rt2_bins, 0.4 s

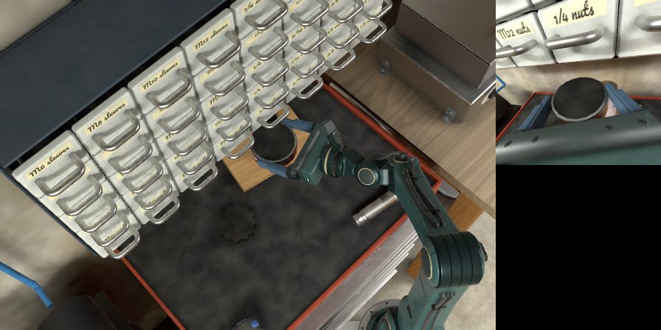R 439 -56 221, 90 30 -30, 32 -95 0, 98. Camera 23 298 1277, 36 -24 -90, -67 -74 -7

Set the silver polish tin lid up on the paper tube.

0 165 101 120 127 126 77 52
